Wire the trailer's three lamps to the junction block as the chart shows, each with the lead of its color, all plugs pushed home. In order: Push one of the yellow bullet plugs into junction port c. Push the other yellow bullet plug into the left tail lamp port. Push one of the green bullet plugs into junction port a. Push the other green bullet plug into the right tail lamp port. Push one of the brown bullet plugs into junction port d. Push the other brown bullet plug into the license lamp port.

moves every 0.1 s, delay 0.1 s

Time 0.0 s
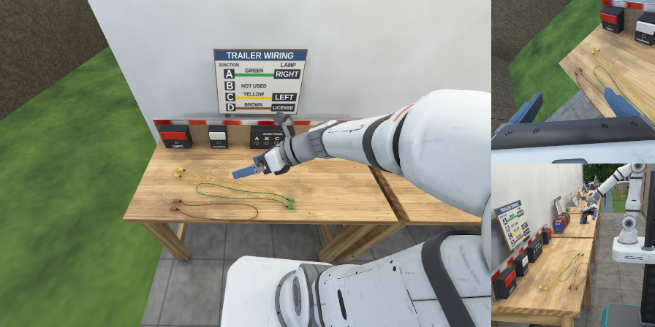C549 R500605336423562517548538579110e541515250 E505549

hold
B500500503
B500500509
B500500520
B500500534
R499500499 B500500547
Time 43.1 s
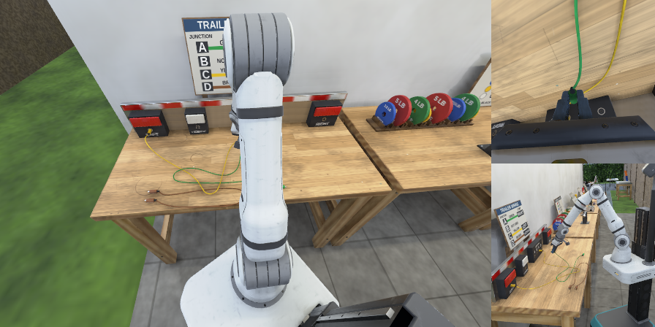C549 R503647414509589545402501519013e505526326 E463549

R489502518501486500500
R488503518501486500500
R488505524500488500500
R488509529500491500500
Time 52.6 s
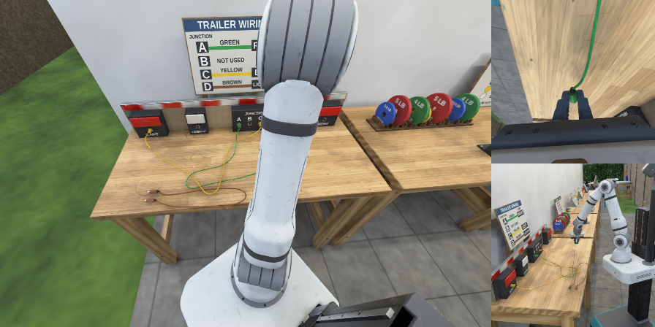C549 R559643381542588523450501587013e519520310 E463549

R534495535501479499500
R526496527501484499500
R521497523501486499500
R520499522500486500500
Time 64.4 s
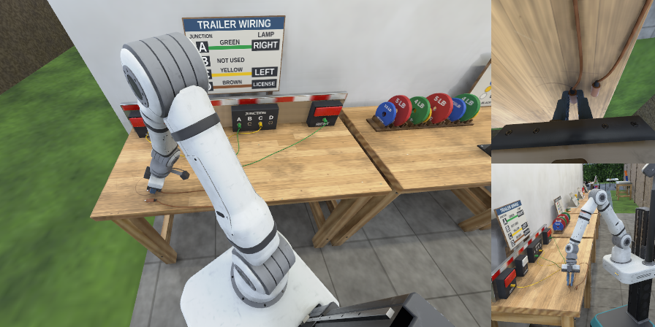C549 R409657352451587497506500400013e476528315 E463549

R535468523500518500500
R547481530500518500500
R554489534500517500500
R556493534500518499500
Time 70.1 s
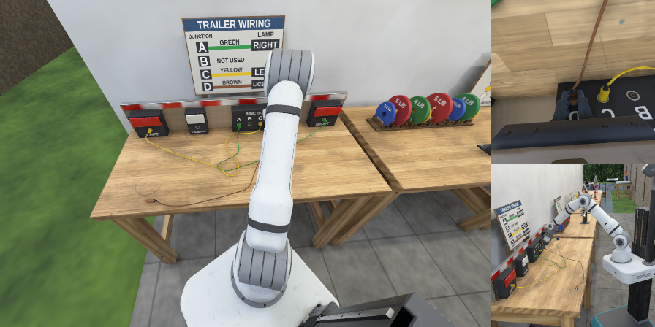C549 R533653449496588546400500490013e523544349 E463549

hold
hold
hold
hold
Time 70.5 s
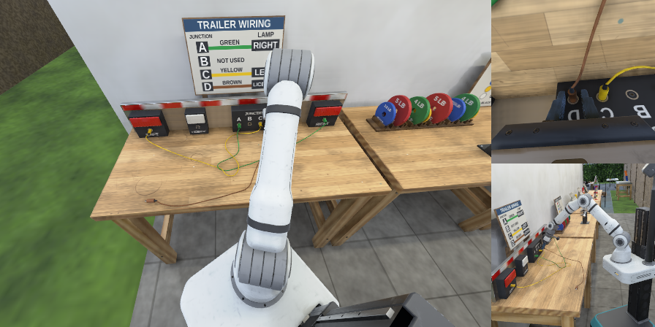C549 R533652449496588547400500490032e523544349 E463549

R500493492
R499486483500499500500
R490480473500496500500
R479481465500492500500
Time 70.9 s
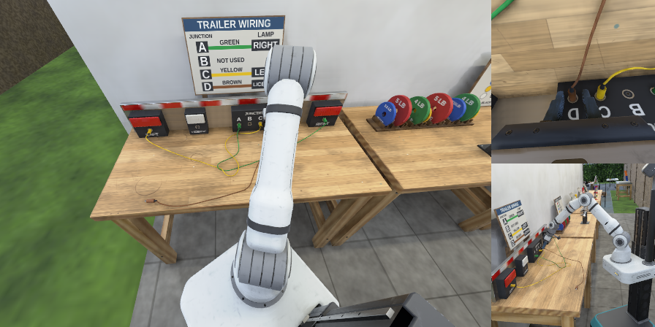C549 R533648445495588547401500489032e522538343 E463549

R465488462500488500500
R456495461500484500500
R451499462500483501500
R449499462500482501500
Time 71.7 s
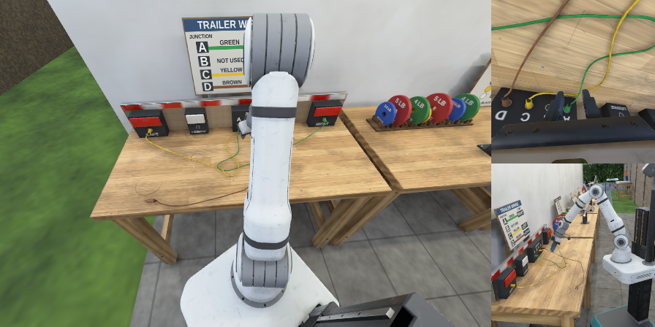C549 R496644412474588540416500445032e510524322 E463549

R449501461500480500500
R449502461499480500500
R450503461499481501500
R450503461500482501500
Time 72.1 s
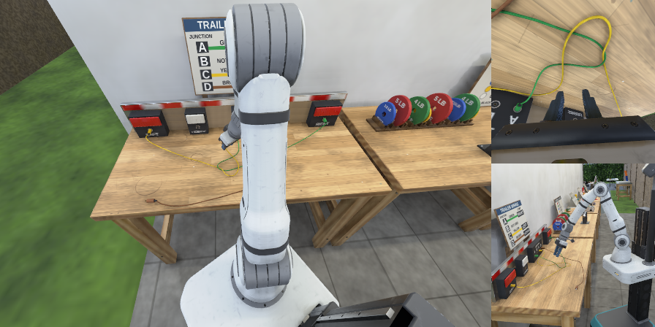C549 R477644397465588532433500426032e506522317 E463549

R450503461500483501500
R450503461500483501500
R450504461499483500500
R450505460499484500500
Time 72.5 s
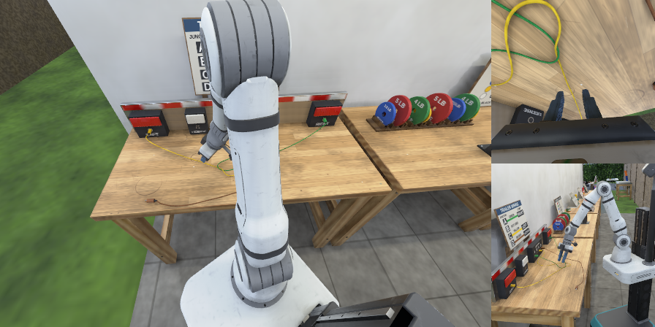C549 R454646378457588521456500410032e498521311 E463549

R450504460500484501500
R451504460500484501500
R451505460499485501500
R450506461499486501500
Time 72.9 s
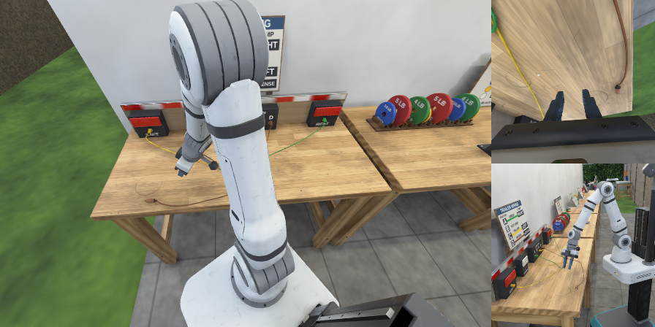C549 R433648361453588511478500402032e490521308 E463549

R452505462500485501500
R456504465500485501500
R464504471500488500500
R473503478499491500500
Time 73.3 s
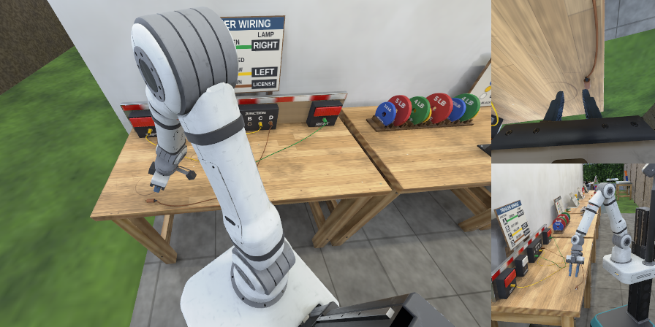C549 R416650347452587502496500400032e483523307 E463549

R485501488499494501500
R495500497
R499500500
hold
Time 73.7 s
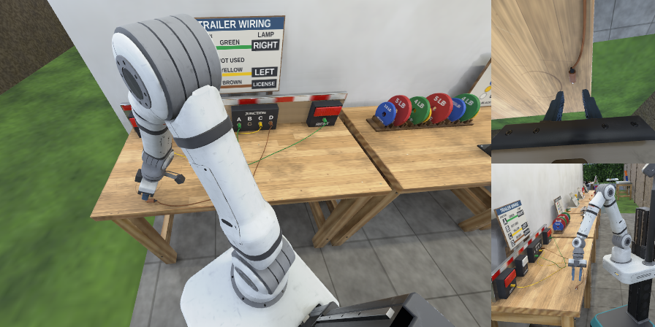C549 R409651341451587497506500400032e479524307 E463549

R500501500500501500500
R500508500500502499500
R500516499499503498500
R501521499498503497500
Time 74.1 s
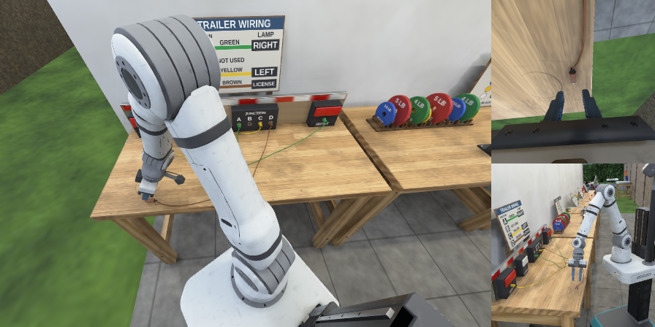C549 R409652341452588498504500400032e478524307 E463549

R501521499498502497500
R500519499500501500500
R499516500502500503500
R500510501502500503500
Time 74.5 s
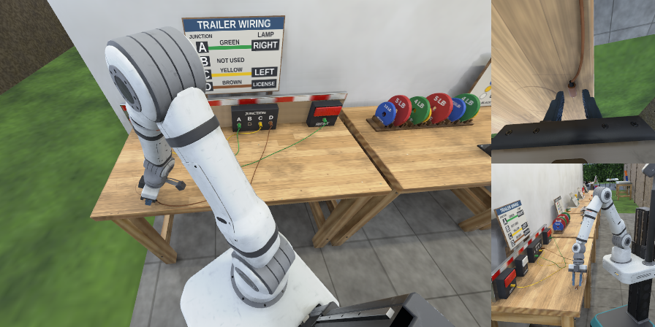C549 R409662340453588498501498400032e471529312 E463549

R501503501
hold
R500499500501500500468
hold
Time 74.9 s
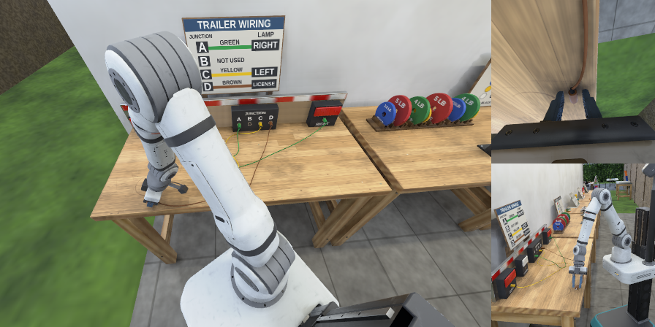C549 R409663341452588499501500400032e471529313 E463549

hold
hold
hold
hold
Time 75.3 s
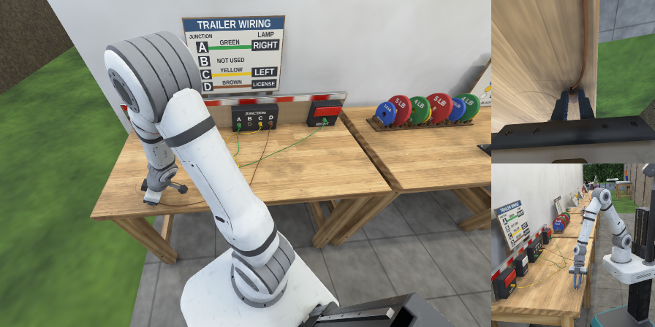C549 R409663341452588500501500400014e471529313 E463549

hold
hold
R500489500
R501479502500502500500
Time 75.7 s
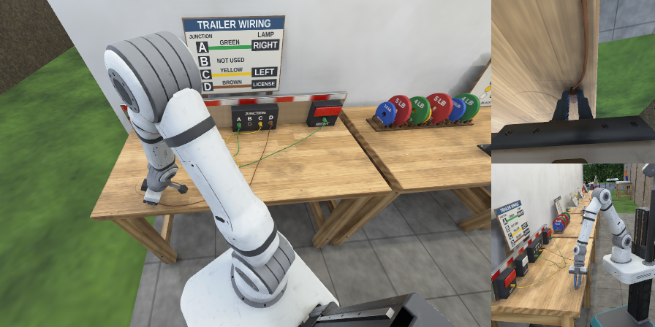C549 R409662341452588500501500400013e472528312 E463549

R503476505499506500500
R503479507499510499500
R503481509499512499500
R504480512499513499500
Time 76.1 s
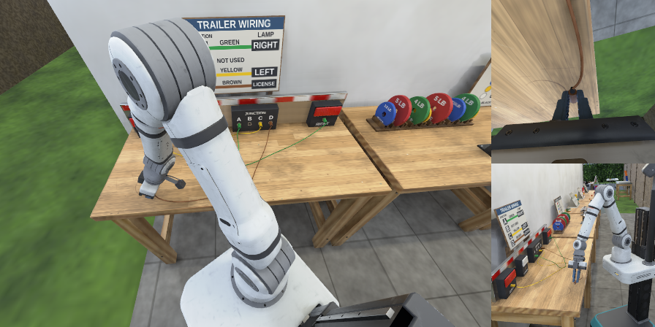C549 R410652344453588505488499401013e478524306 E463549

R511479526499518498500
R517479542499524498500
R521483553500527499500
R522488555501527500500
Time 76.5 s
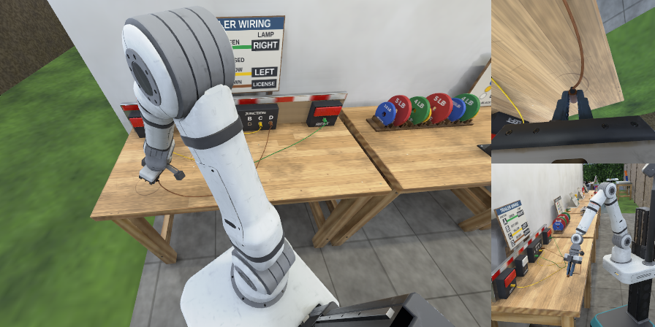C549 R416644360458589518458499409013e484522305 E463549

R518493546501523500500
R514496535501518500500
R512498529501515500500
R513499528501514500500
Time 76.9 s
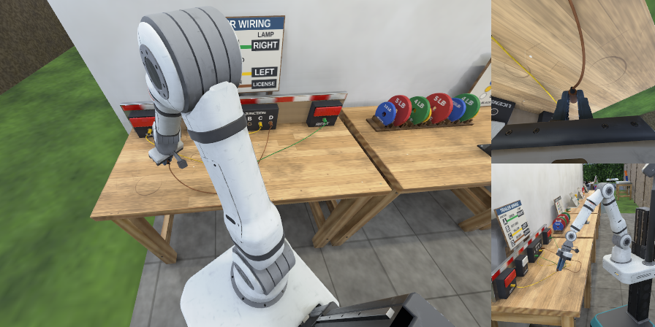C549 R422642375465589529436500423013e485522308 E463549

R512499528501514501500
R512501528501515501500
R512501528501515501500
R513502528501514501500
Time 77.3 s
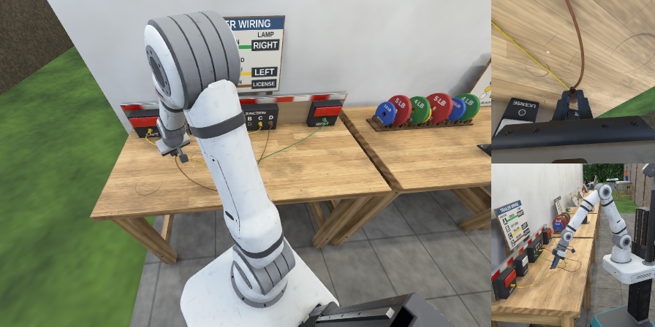C549 R427642387471588537421500438013e485524312 E463549

R513502528501514500500
R512504528501514500500
R512504528501515500500
R514505530500516500500
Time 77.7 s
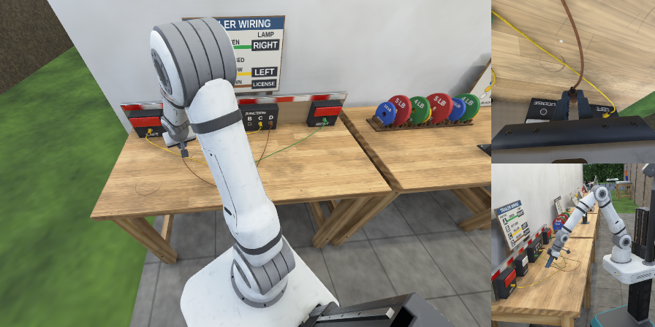C549 R432643399479588543410500456013e483526318 E463549

R516508539500519500500
R517513548500522501500
R514515547501518500500
R508514541501511500500
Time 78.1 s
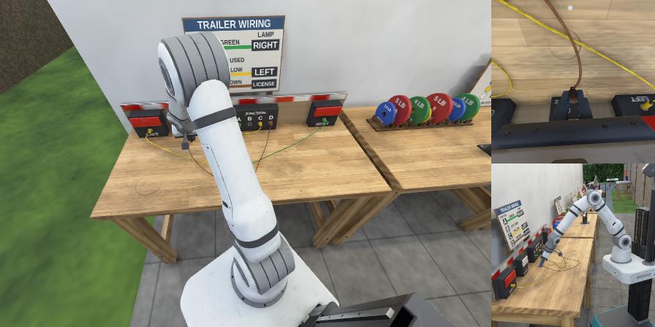C549 R439648416491588547401500483013e480533328 E463549

R503513532
R501512525
R500507514
hold
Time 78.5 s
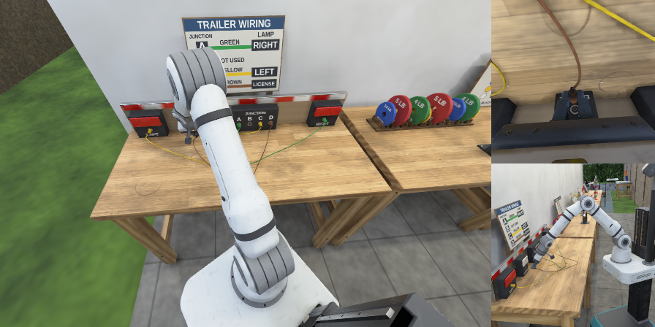C549 R440653429495587548401500489013e478541338 E463549

hold
R500499499500501500500
hold
R499500500500500500500
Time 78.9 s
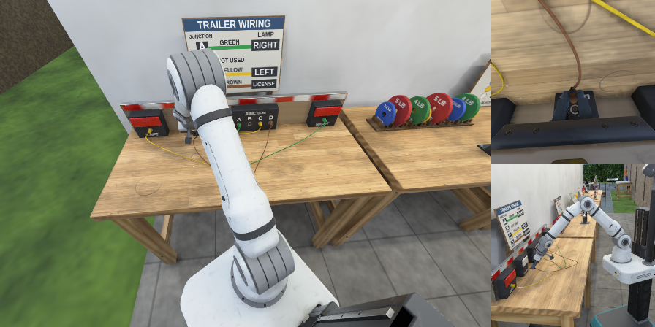C549 R440653429495587549401500490013e478542339 E463549

R500500501
R499499506
R499499512
R499499514
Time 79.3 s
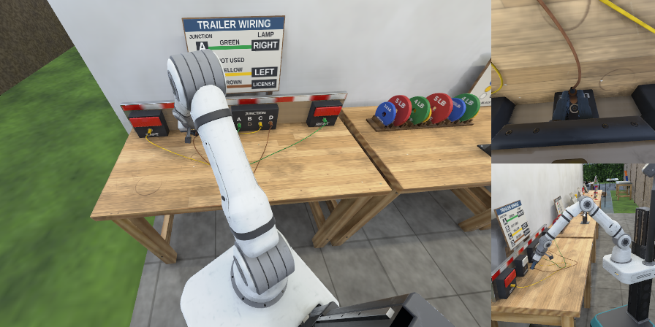C549 R439653432495587549401500489013e477543340 E463549

R499500513
R499499511
R499499510
R499500510
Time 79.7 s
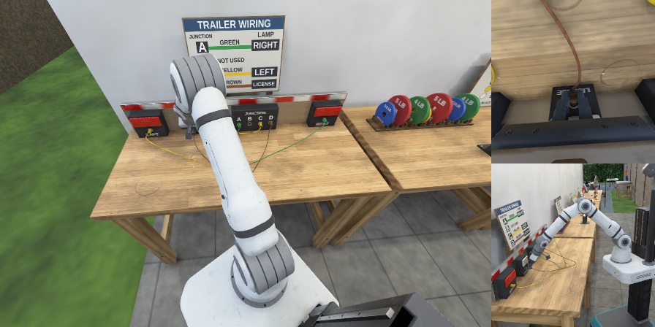C549 R439653437495587548401500489013e477546343 E463549

R499499510
R499500511
R498500512
R499500511
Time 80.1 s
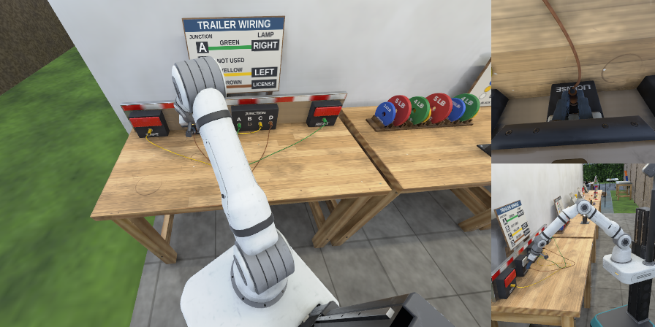C549 R439653440495588547401500489013e477548345 E463549

R499500508
hold
hold
R499500503
R500500498
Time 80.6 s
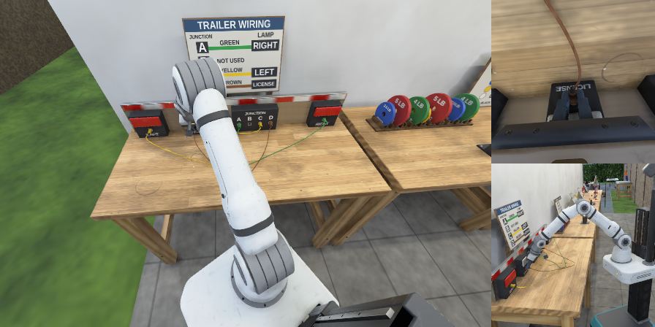C549 R439653440495588547401500489013e477548346 E463549

R500500497
hold
hold
R500500499
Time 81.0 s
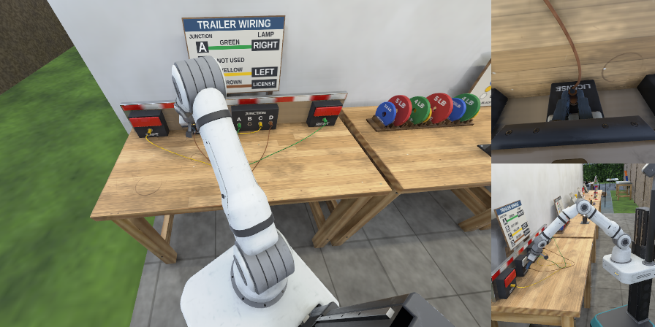C549 R439653439495587549401500489013e477547344 E463549

R499500500499499500519
hold
hold
hold
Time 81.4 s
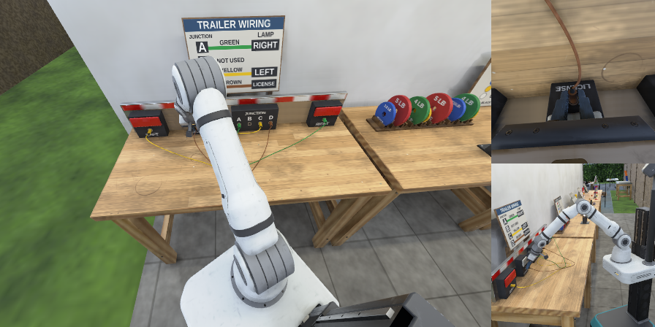C549 R439653440494587548401500489026e477547344 E463549

hold
hold
R501498499
R501492492
R502484484500501500503
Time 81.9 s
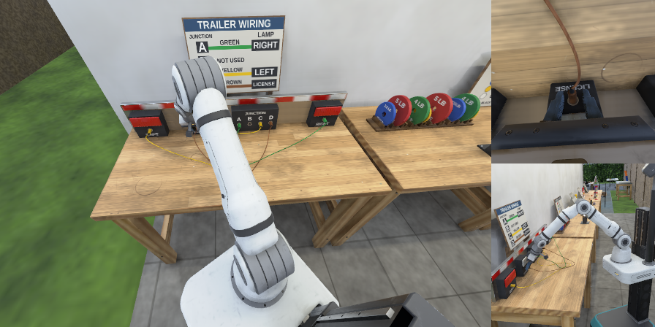C549 R439653439494588548401500489032e477546343 E463549

R502474474
R503468465500500500522
R505464458
R505463455500500500527
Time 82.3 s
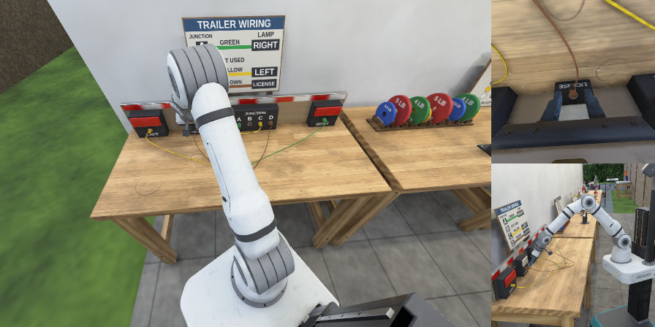C549 R440643429495587548401500489044e480537334 E463549

R504464455
R504467458499500500518
R504474467
R503482477
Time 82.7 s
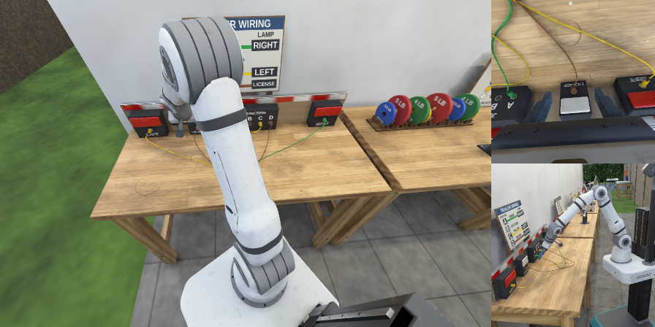C549 R442626409494587549401500489080e488523314 E463549

R501491488
R500497495
hold
hold
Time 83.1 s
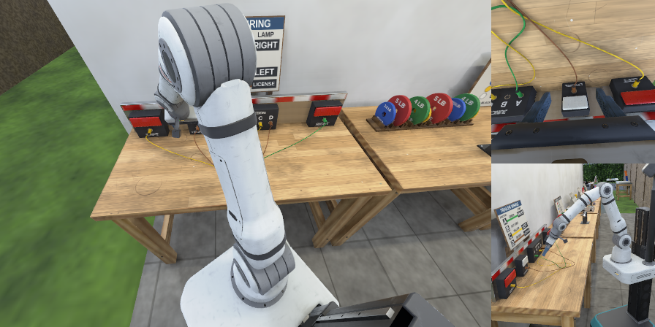C549 R442623404494587548401500489080e490522310 E463549

hold
hold
hold
hold
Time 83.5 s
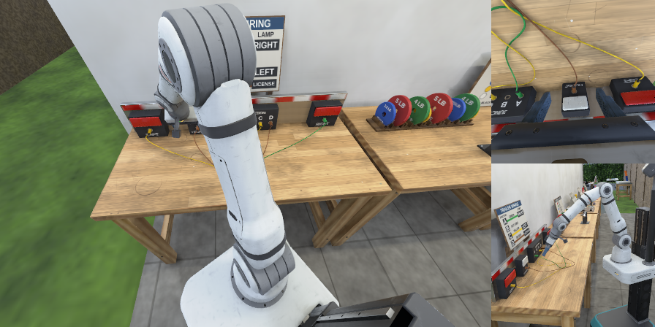C549 R442623404494588548401500489080e490522310 E463549

hold
hold
hold
hold
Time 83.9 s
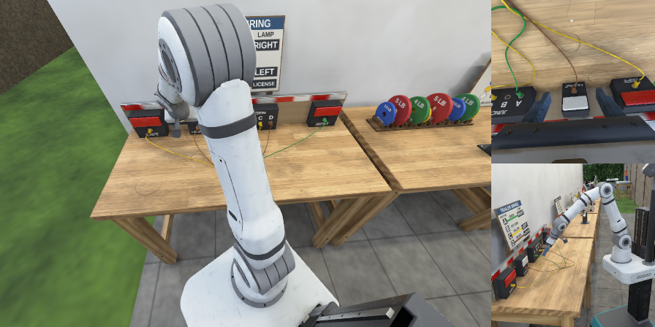C549 R442623404494588548401500489080e490522310 E463549

done
